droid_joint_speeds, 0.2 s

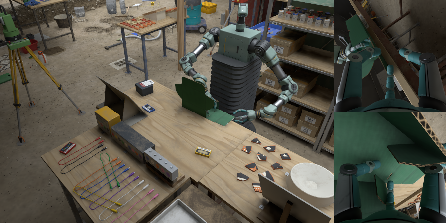R joints 66 10 -82 82 97 -83 1, 492 92 805, -1 36 -93, -4 93 36, 71, tips 0 -32 142, 42 25 146, -42 25 147. L joints -16 44 -5 96 136 -54 -80, 388 270 758, 53 -79 -31, -17 26 -95, 48, tips 0 32 147, 28 -16 146, -28 -16 147. Torso joints 361. Base. Camera 1853 1063 2030, -55 -58 -60, -70 71 -4

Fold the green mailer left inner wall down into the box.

[0.00, 0.00, 0.00, 0.00, 0.00, 0.00, 0.00, 0.40, 0.000, 0.000, 0.000, 0.000, 0.000, 0.000, 0.000, 0.000, 0.000, 0.10, 0.41, -0.03, 0.35, 0.14, -0.12, 0.38, 0.66, 0.000, 0.000, 0.000, 0.000, 0.000, 0.000, 0.000, 0.000, 0.000, 0.000, 0.000, 0.000, 0.00]
